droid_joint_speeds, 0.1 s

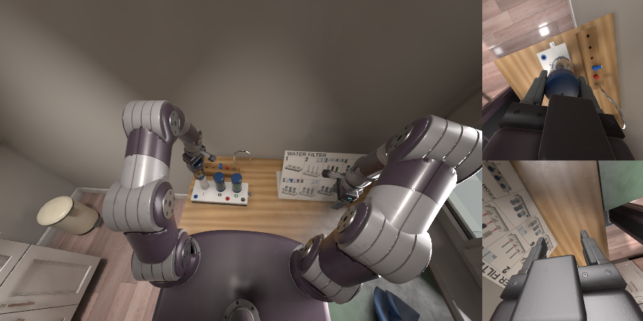R joints 33 12 35 108 0 25 69, 329 -365 280, 0 0 -100, -98 22 0, 68. L joints 4 23 34 92 -19 27 72, 466 251 268, 10 15 -98, 86 -51 0, 59. Torso joints 871. Base. Camera 16 4 938, 59 4 -81, 7 -100 0

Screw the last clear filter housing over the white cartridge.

[0.00, 0.01, 0.00, -0.01, 0.00, 0.01, 0.01, 0.28, 0.07, 0.15, -0.03, -0.05, 0.26, -0.07, -0.29, 0.47, -0.001, 0.000, 0.000, 0.00]
